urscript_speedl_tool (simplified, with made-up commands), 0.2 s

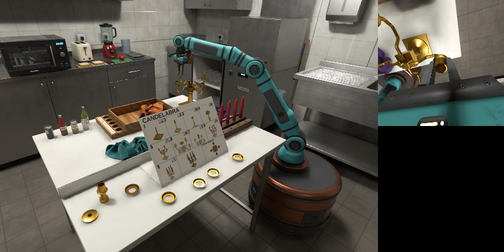R -56 434 1661, -1 100 1, -63 -1 77, 28. Base. Camera 663, 1 47 88, 100 -2 0

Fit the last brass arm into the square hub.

speedl(in_tool([0.001, -0.006, 0.016, -0.02, 0.02, 0.00]), a=5)
rq_move(255)
set_base([0.000, 0.000, 0.00])
